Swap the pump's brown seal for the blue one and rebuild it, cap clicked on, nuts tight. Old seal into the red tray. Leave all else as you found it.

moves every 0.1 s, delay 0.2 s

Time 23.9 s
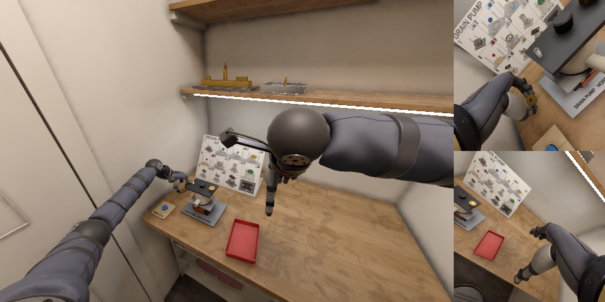C528 R530566321500600500538500593096t515488623i521606624m504606625r487607622l472604602e598522272 L442649405501600500434500425021t515471624i524436625m506435625r490458556l478458551e410600311

L500517500
L501512500t501492498i500504499m500504498
L500509500
L501507500
hold
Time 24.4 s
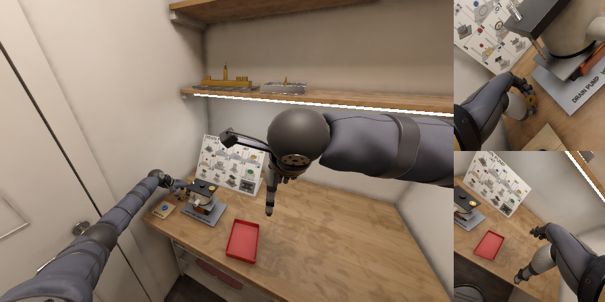C528 R530566321500600500538500593096t515488623i521606624m504606625r487607622l472604602e598522272 L441657406500600500434500425021t515472624i524436625m507435625r490457556l478458551e413603311

hold
hold
hold
Lt501494499i499503500m500503500
Lt500498500i500501500m500501500
Lt500501500i500499500m500499500
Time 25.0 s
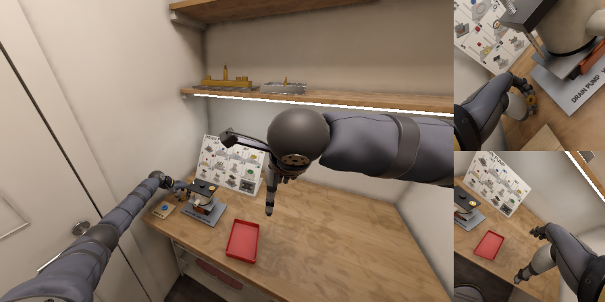C528 R530566321500600500538500593096t515488623i521606624m504606625r487607622l472604602e598522272 L441658406500600500434500425021t515472624i524436625m507435625r490457556l478458551e414603311

Lt500502500i500498500m500498500
Lt500503500i500497500m500497500
Lt500504500i500496500m500496500
Lt500504500i500494500m500495500r500502503l501502502
Lt500503500r500503504l501503503
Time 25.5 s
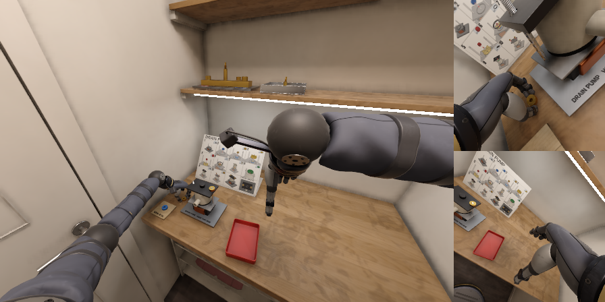C528 R530566321500600500538500593096t515488623i521606624m504606625r487607622l472604602e598522272 L441658406500600500434500425029t515476624i524432626m507432625r490457556l478458551e414603311

Lr500502506l500501504
Ll500501504
hold
Li499500500r500500502
L500498499r500500502l501500502
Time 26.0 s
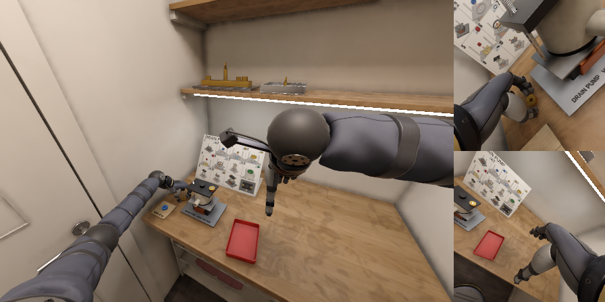C528 R530566321500600500538500593096t515488623i521606624m504606625r487607622l472604602e598522272 L441658406500600500434500425036t515478624i524428626m507428626r490460563l478461557e414603311

L500489499r500500502
L500478500r500500502
L501464500l500500501
L502453499
L506448497500499500500
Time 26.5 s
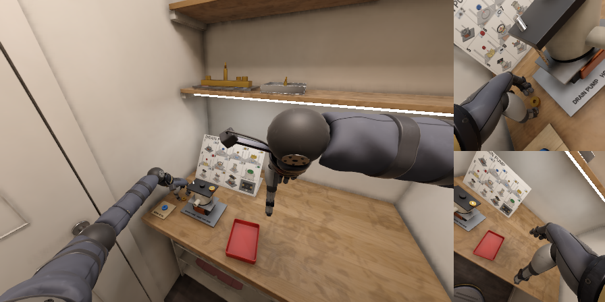C528 R530566321500600500538500593096t515488623i521606624m504606625r487607622l472604602e598522272 L442649405500600500434500425036t515478624i523428626m507428626r490460566l479461559e411601311

L510448494
L515450492499498500500e490483503
L520451490499496500500e493485504
L526456486500495500500
L532462483500495500500
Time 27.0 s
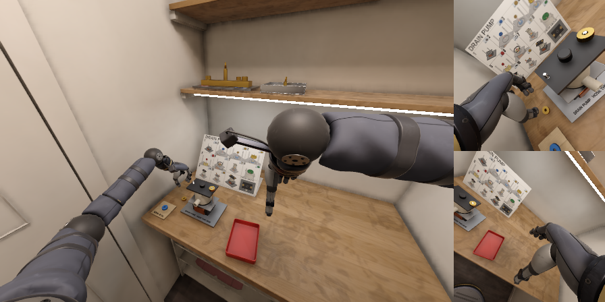C528 R530566321500600500538500593096t515488623i521606624m504606625r487607622l472604602e598522272 L448622402500600500437500423036t515478624i523428626m507428626r490460566l479461559e406593313

L538470481500494500500
L543478479499492500500
L546487477499492500500
L546495476500492500500
L542503478500493500500
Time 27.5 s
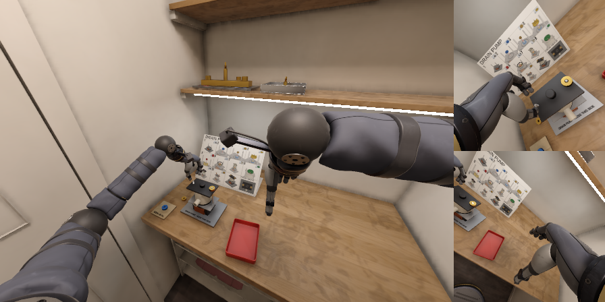C528 R530566321500600500538500593096t515488623i521606624m504606625r487607622l472604602e598522272 L468608392500600500447500415036t515478624i523428626m507428626r490460566l479461559e409592316

L536507482500494499500
L524510488500496499500
L513510493499498500500
L505506497499499500500
hold
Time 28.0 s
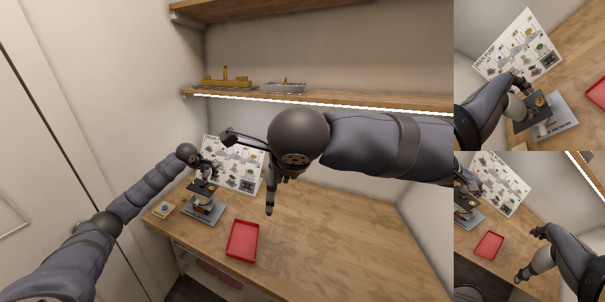C528 R530566321500600500538500593096t515488623i521606624m504606625r487607622l472604602e598522272 L484611384500600500455500411036t515478624i523428626m507428626r490460566l479461559e416597317

hold
hold
L500507500
L500514500
L500517500
L500515500
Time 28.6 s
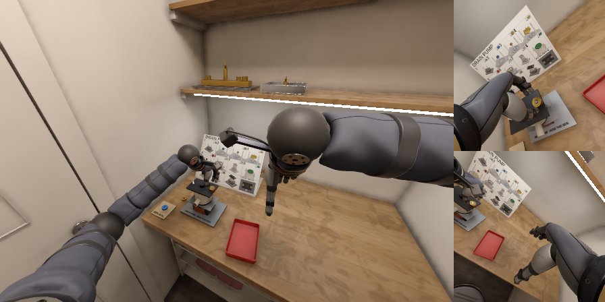C528 R530566321500600500538500593096t515488623i521606624m504606625r487607622l472604602e598522272 L485614383500600500455500411036t515478624i523428626m507428626r490460566l479461559e416598316

L500509499
hold
L500500500
hold
L498500499
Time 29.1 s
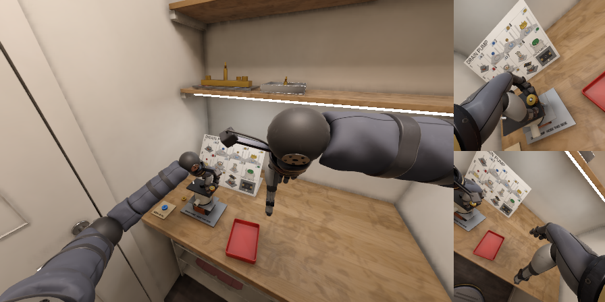C528 R530566321500600500538500593096t515488623i521606624m504606625r487607622l472604602e598522272 L485619383500600500455500411036t515478624i523428626m507428626r490460566l479461559e415600315

L486500496
L477500496
L489499512
L509500525i500505499
L531499514
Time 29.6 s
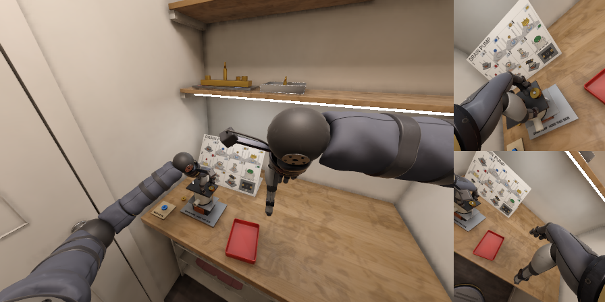C528 R530566321500600500538500593096t515488623i521606624m504606625r487607622l472604602e598522272 L479619384500600500455500411037t515478624i524426626m507428626r490460566l479461559e412599313

L539500491501500501500
L522499470i500499500
L497498463t511490500
R501499498 L472499483t504495500
L462500509t501499500
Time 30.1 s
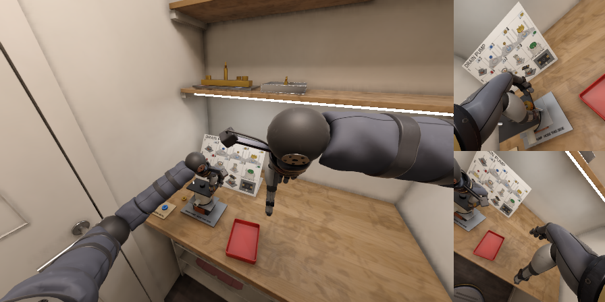C528 R530566321500600500538500593096t515488623i521606624m504606625r487607622l472604602e598522272 L488619379499600501455500411037t515480624i524428625m507428626r490460566l479461559e416601315

R498500501 L476502530499499500500t499500500m498509498
L500502534i498507500m498509498
R498500501 L527499514i499504500m500502500
L538499489i500501500m500499500
R503500498 L523499469
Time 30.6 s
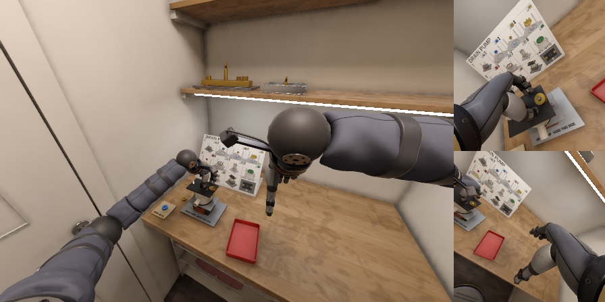C528 R531566321500600500538500593096t515488623i521606624m504606625r487607622l472604602e599522272 L485619388500600500455500411036t512480624i524428626m506429625r490460566l479461559e419599316

L499498464t511492500
L472499485t504496500
L463500510t501499500
L476501529t499500500m499509498
L500502534m499508498
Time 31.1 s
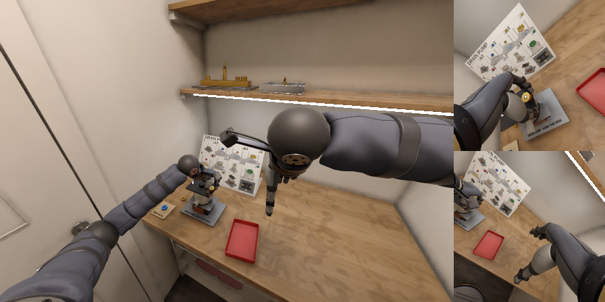C528 R530566321500600500538500593096t515488623i521606624m504606625r487607622l472604602e597522272 L481618381500600501455501411042t516478624i526422626m507421626r490460566l479461559e411600313

R499499500 L527500515m500502500
L539499490m500500501
R503500499 L523498469e500504497
L499498463t512492500m500499500
R501500499 L472500484t504496500
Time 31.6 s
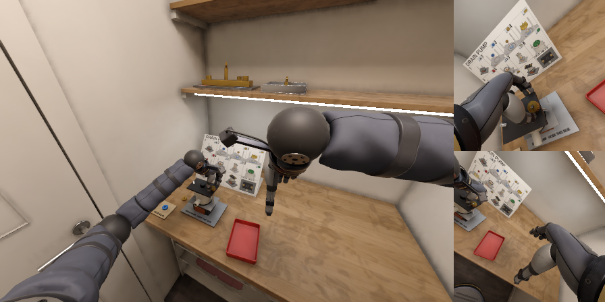C528 R530566321500600500538500593096t515488623i521606624m504606625r487607622l472604602e598522272 L489618381500600500455500411038t514480624i524428625m506428626r490460566l479461559e419601316

L462500510t501499500
L475501530t499500500m499509498
L500502534m499509498
R498500500 L527500514m500502500
R502500500 L539499490m500499500
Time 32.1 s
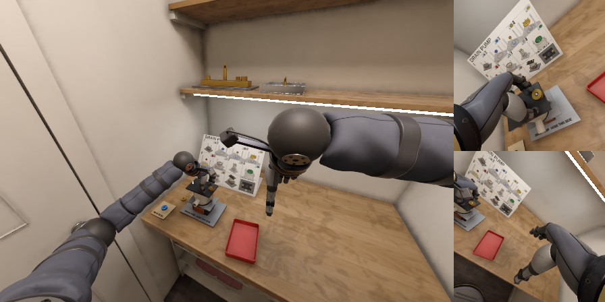C528 R531566321500600500538500593096t515488623i521606624m504606625r487607622l472604602e599522272 L481619388500600500455500411036t515478624i524427625m506428625r490460566l479461559e415599315

L523499470
L499498464t510492500m500499500
R501500499 L472499484
L463500510t501499500
R497500500 L476502529t499500500m498509499
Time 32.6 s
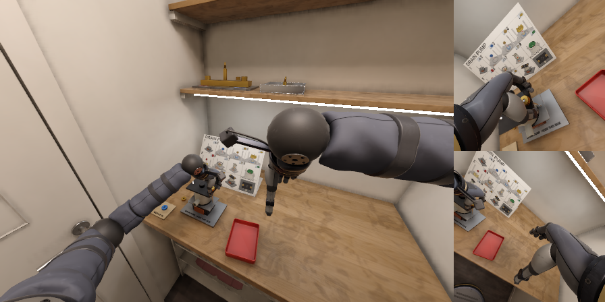C528 R530566321500600500538500593096t515488623i521606624m504606625r487607622l472604602e597522272 L485618379500600501455501411040t516479624i524428625m508420626r490460566l479461559e413601313

L500501534m499509498
L527499515m500502500
L539499490m500499500
L523499469
R502499499 L499499464t511492501
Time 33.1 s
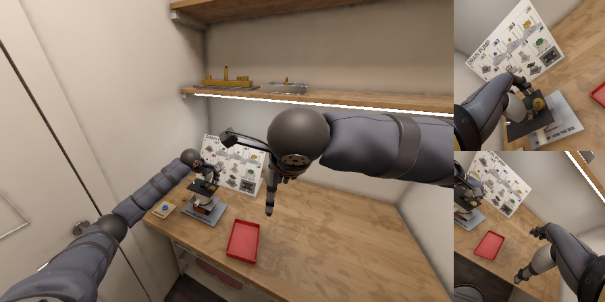C528 R530566321500600500538500593096t515488623i521606624m504606625r487607622l472604602e599522272 L488619386499600500455499410043t505486624i524428625m506428625r490460566l479461559e420600317

L472500485t504496500
L462500510t501499500
L476501529m499509499
L501501534m499508498
R499500500 L527500515m500502500
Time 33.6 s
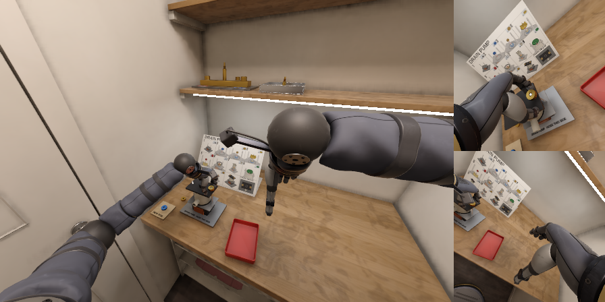C528 R530566321500600500538500593096t515488623i521606624m504606625r487607622l472604602e598522272 L479618384500600500455500411038t516478624i525425626m506426625r490460566l479461559e412600313

L539499490
L523499469m500499500
R502500498 L499499464t510492500
L472500485t503496500
L463500510t500499500
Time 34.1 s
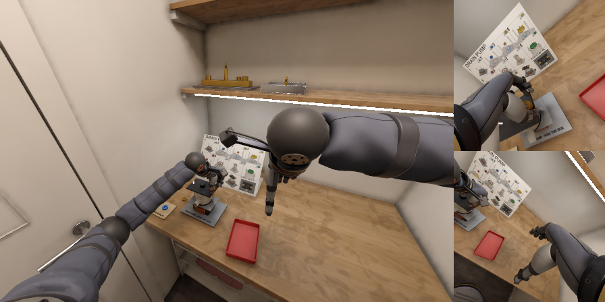C528 R530566321500600500538500593096t515488623i521606624m504606625r487607622l472604602e597522272 L488618379500600501455500411037t515480624i524428625m506428625r490460566l479461559e416602314

L476501529m499509499
L500501534m499509499
L527499515m500502500
L539499490m500499500
L523499469e500505497
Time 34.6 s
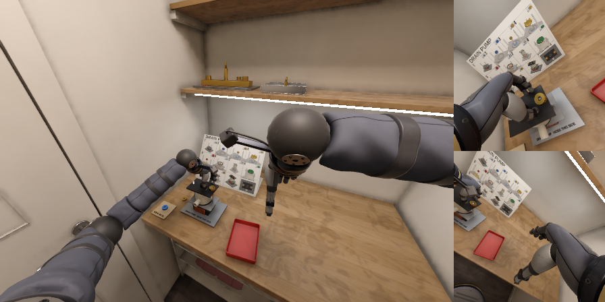C528 R531566321500600500538500593096t515488623i521606624m504606625r487607622l472604602e599522272 L484618388500600500455500411036t512480624i524428625m506429625r490460566l479461559e419600316

L499499464t511492500e479502487
L472500485t504496500
L462500510t501499500
L476501529t499500500m499509498
L501501534m499508498
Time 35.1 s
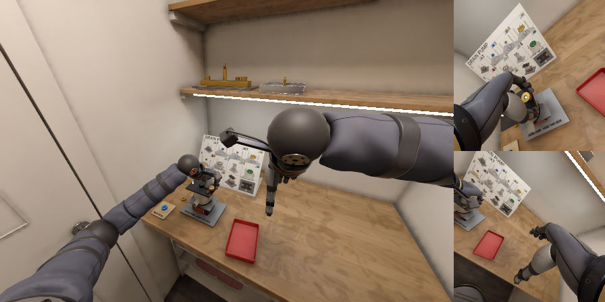C528 R530566321500600500538500593096t515488623i521606624m504606625r487607622l472604602e597522272 L481618381501600501455501411042t516478624i526422626m507421626r490460566l479461559e411600313

L527500515m500502500
L539500490m500499500
L523499469
L501498464t511492500m500499500
L486499488t504496500
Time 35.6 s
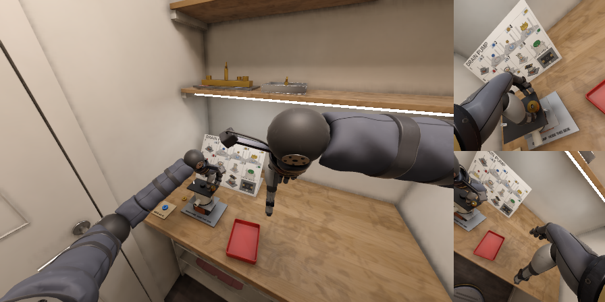C528 R530566321500600500538500593096t515488623i521606624m504606625r487607622l472604602e598522272 L490618383500600500455500411040t512482624i524428625m506428625r490460566l479461559e419601316

L486500514t501499500
L489501519t499500500m500504500
Lm500503500
Lm500501500
hold
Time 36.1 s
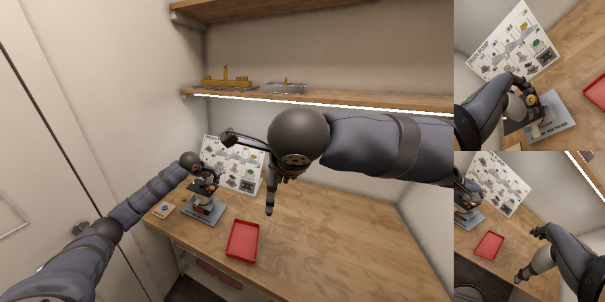C528 R530566321500600500538500593096t515488623i521606624m504606625r487607622l472604602e598522272 L485618383500600500455500411036t515479624i524428625m507428625r490460566l479461559e416600314

hold
hold
L486501497
L476500496
L488499511
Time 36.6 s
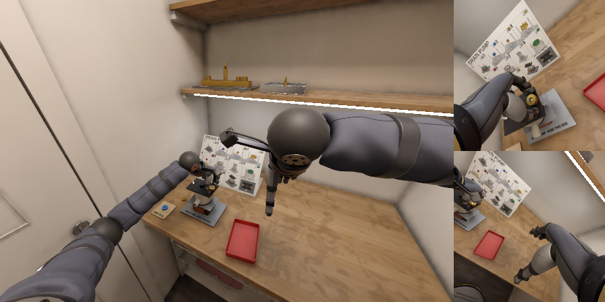C528 R530566321500600500538500593096t515488623i521606624m504606625r487607622l472604602e598522272 L483618383500600500455500411036t515479624i524428625m506428625r490460566l479461559e414600314

L510500525
L531500514
L539500490
L521499470
L498499464t512491501
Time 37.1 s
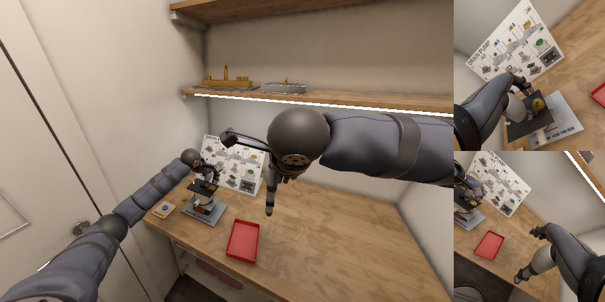C528 R530566321500600500538500593096t515488623i521606624m504606625r487607622l472604602e598522272 L488618386499600500455499410044t505487624i524428625m506428625r490460566l479461559e420600317

L472499483t504495500
L462500509t501499500
L476501530t499500500
L501502534m499509498
L527500514m500502500
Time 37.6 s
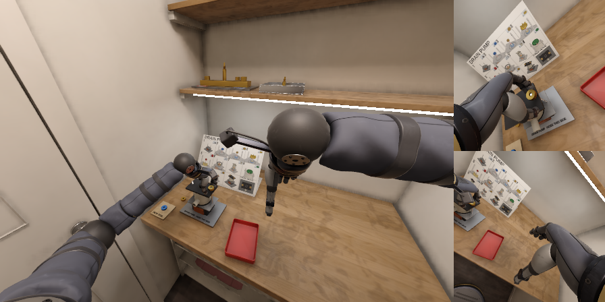C528 R530566321500600500538500593096t515488623i521606624m504606625r487607622l472604602e598522272 L479618384500600500455500411038t516478624i525425626m507427626r490460566l479461559e412599313

L538499489m500499500
L523498469m500499500
L499498464t511492500m500499500
L473500485t504496500
L463501510t500499500
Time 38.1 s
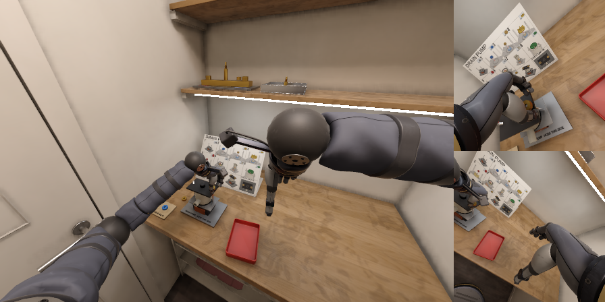C528 R530566321500600500538500593096t515488623i521606624m504606625r487607622l472604602e597522272 L488618379500600501455500411037t515479624i524428625m506428625r490460566l479461559e416602315

L476502529m498509498
L500501534m499509498
L527499515m500502500
L539499490m500499501
L523499469e499504497
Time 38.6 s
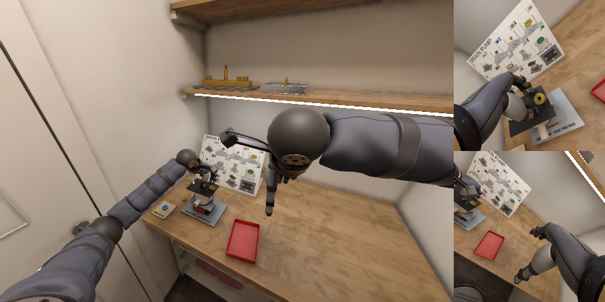C528 R531566321500600500538500593096t515488623i521606624m504606625r487607622l472604602e599522272 L484618388500600500455500411036t512480624i524428625m506429625r490460566l479461559e419600316

L499499463t512492500m500499500
R501499499 L472500484t504496500
L463500510t501499500
R497500501 L476502530t499500500m499509498
L501502533m499508498
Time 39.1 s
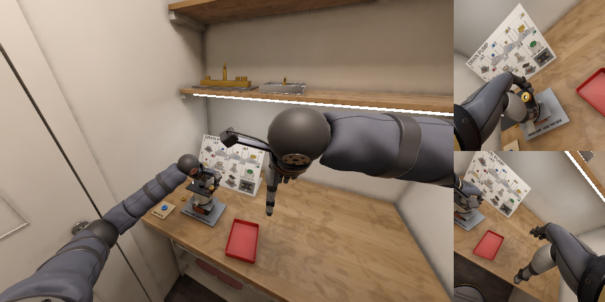C528 R530566321500600500538500593096t515488623i521606624m504606625r487607622l472604602e598522272 L481617381500600501455501411042t516478624i526422626m507422626r490460566l479461559e411599313

L528500514m500502500
L539499490m500499500
L523499470
L497498465t508491500
L471500485t502497500
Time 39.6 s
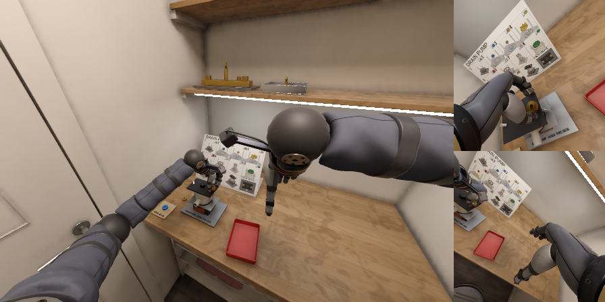C528 R530566321500600500538500593096t515488623i521606624m504606625r487607622l472604602e598522272 L490618383500600500455500411039t513482625i524428625m506428625r490460566l479461559e419601317

L461500510
L477502529m499509499
L503502533i498508499m499507499
L529499514m500502500
L539499490
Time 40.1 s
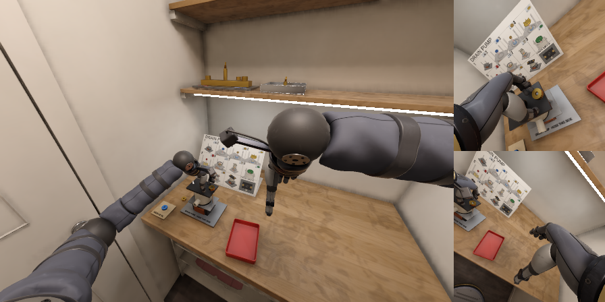C528 R531566321500600500538500593096t515488623i521606624m504606625r487607622l472604602e599522272 L481618388500600500455500411036t516479625i524427625m506428625r490460566l479461559e416599315

L522499470m500499500
L499499466t507490499i500499500m500499500
L485500489t501497499
L484500514t500499500
L490500518
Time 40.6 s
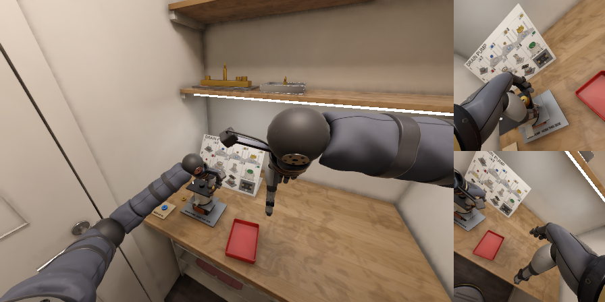C528 R530566321500600500538500593096t515488623i521606624m504606625r487607622l472604602e598522273 L487618379500600501455501411037t516478624i524428625m507425626r490460566l479461559e415601314

L497500508
hold
Lt500501500
hold
hold
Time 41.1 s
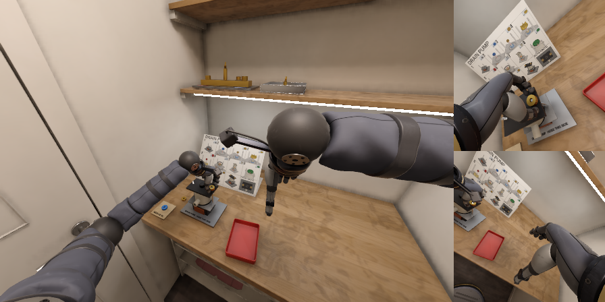C528 R530566321500600500538500593096t515488623i521606624m504606625r487607622l472604602e598522272 L484618383500600500455500411036t515478624i524427625m506427625r490460566l479461559e416600315

Lt500495500i500504500m500505500
hold
Li500504500m500505500
Lt500496500i500504500m500505500
Lt500496500i500504500m500505500
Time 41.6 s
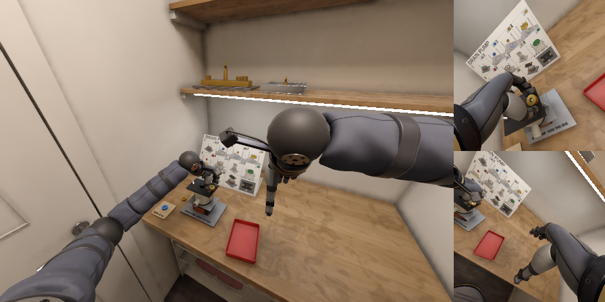C528 R530566321500600500538500593096t515488623i521606624m504606625r487607622l472604602e598522272 L484618383500600500455500411028t515474624i524431625m506432625r490460566l479461559e416600315

Lt500496500i500504500m500505500
Lt499501500i500505500m500500499
Lt500496499i500501500m500502499
Lt500491498i499502499m500504498r500500498l500499499
Lt501488497i499503498m500506498r500500497l501500497
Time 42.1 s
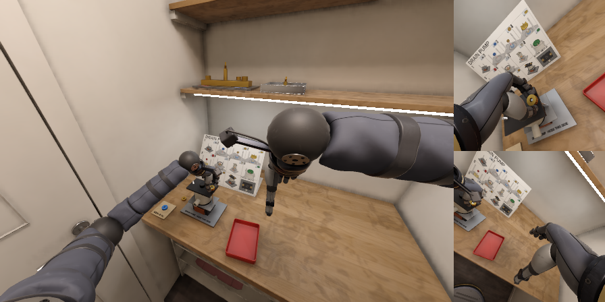C528 R530566321500600500538500593096t515488623i521606624m504606625r487607622l472604602e598522272 L484618383500600500455500410023t515473625i524436626m506435625r490460566l479461559e416600315

Lt501491498i499503499m500504499l501500497
Lm500505499r500500497l501500497
L500498500r500500497
L500496500l500500498
L500490500i500504499r500500497l500500498
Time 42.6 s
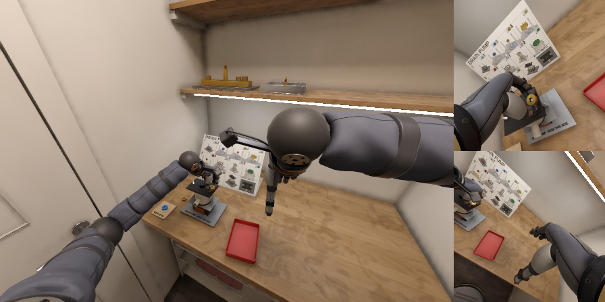C528 R530566321500600500538500593096t515488623i521606624m504606625r487607622l472604602e598522272 L484618383500600500455500411022t515472624i523435625m506435626r491460561l479461555e416600315

L500481500
L504480490500497500500t501491498r500499497l500499498
L509488472500493500500
L513502459500490500500m500506498r499499498
L513517456500489500500t501490498i499505499r499499499l500499499
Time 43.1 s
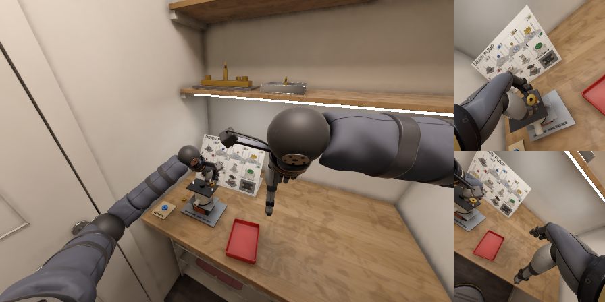C528 R530566321500600500538500593096t515488623i521606624m504606625r487607622l472604602e598522272 L486611378500600500460500408021t515472624i524435625m507435626r491459557l479460552e416599316

L512530460500490500500t501489497m499507497
L511539466499492500500r500498499l500499499
L509545474499494500500t501488497
L507548480499495500500m500506498e497518481
L505550485500496501500e496516481
